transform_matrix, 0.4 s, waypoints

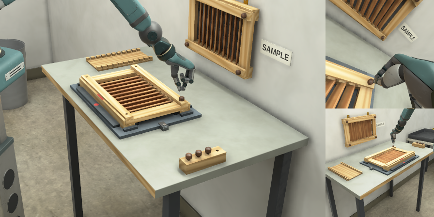R 330 -576 94, 0 0 -100, 40 -91 0, 0, tips 15 41 124, 17 52 126, 6 43 68. Base. Camera -1109 -831 763, 87 19 -46, 23 -97 1
matrix: 0.915 0.403 -0.001 0.330 0.403 -0.915 -0.001 -0.576 -0.001 0.000 -1.000 0.094; gripper: 0.000; thumb: 0.015 0.041 0.124; index: 0.017 0.052 0.126; middle: 0.006 0.043 0.068
base: 0.000 0.000 0.000

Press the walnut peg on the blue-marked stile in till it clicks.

matrix: 0.915 0.403 0.001 0.330 0.403 -0.915 -0.001 -0.576 0.001 0.001 -1.000 0.069; thumb: 0.016 0.044 0.123; index: 0.018 0.048 0.124; middle: 0.006 0.044 0.068
